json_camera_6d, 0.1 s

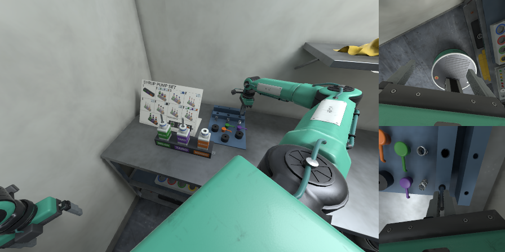R 363 -98 875, -1 72 70, 1 -70 72, 9. L -424 320 403, 0 72 70, 77 -44 46, 110. Base. Head -40 44. Camera 630, 0 -72 -70
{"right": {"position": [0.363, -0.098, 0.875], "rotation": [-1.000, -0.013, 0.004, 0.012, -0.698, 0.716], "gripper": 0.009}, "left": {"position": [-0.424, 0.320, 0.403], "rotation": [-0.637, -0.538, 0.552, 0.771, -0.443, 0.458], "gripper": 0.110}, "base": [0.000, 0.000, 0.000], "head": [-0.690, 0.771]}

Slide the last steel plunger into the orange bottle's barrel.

{"right": {"position": [0.362, -0.116, 0.857], "rotation": [-1.000, -0.014, 0.004, 0.012, -0.700, 0.714], "gripper": 0.000}, "left": {"position": [-0.424, 0.320, 0.403], "rotation": [-0.637, -0.538, 0.552, 0.771, -0.443, 0.458], "gripper": 0.110}, "base": [0.000, 0.000, 0.000], "head": [-0.690, 0.771]}
